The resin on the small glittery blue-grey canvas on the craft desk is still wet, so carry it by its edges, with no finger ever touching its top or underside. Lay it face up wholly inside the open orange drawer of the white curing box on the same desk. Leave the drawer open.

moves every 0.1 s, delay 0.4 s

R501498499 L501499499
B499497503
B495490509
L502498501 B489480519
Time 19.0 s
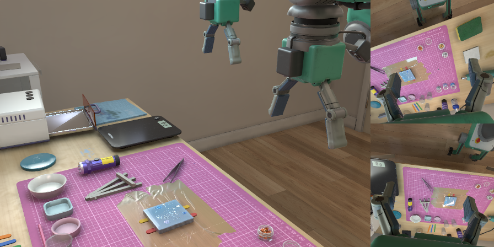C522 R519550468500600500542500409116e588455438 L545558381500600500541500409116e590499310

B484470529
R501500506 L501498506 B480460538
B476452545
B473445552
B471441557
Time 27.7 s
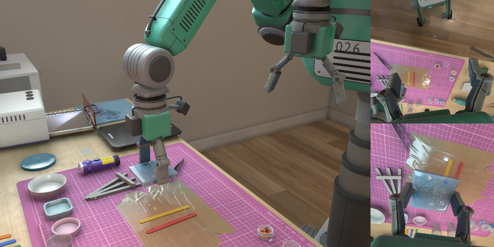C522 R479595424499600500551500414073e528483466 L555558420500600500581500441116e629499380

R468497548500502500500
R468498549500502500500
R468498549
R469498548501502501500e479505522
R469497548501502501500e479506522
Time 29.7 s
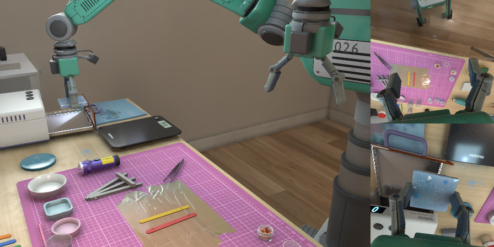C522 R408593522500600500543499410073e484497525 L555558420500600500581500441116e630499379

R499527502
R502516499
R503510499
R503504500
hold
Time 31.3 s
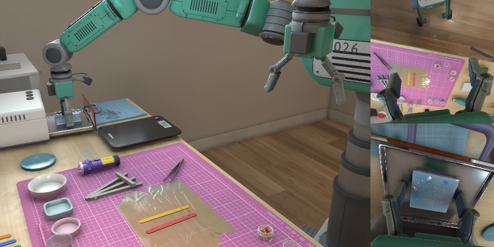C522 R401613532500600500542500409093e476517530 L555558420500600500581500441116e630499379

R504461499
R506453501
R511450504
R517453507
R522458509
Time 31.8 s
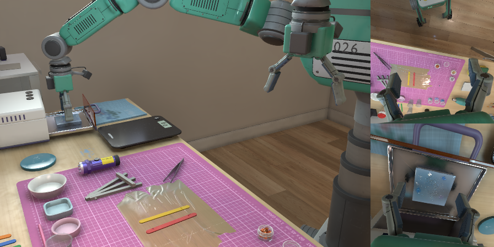C522 R401604532500600500542500409093e478510530 L554558420500600500581500441116e630499379

R522467508
R518476507
R512486504
R506494503
hold
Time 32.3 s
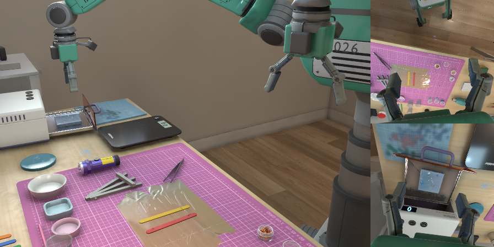C522 R409582536499600500542500409093e487491533 L555558420500600500581500441116e630499379

hold
hold
hold
hold
R503496499
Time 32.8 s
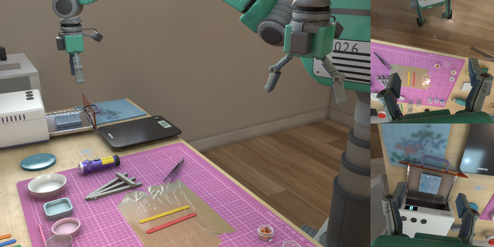C522 R411579537500600500542500409093e489488534 L555558420500600500581500441116e630499379

hold
hold
hold
hold
hold
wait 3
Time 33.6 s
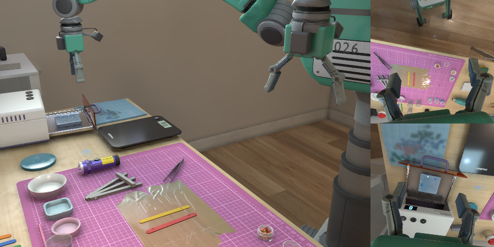C522 R412579537500600500542500409093e490487534 L555558420500600500581500441116e630499379

hold
hold
hold
hold
hold
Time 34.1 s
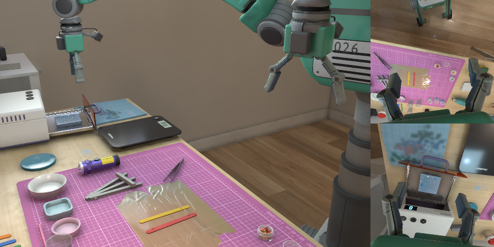C522 R412579537500600500542500409093e490487534 L555558420500600500581500441116e630499379

done
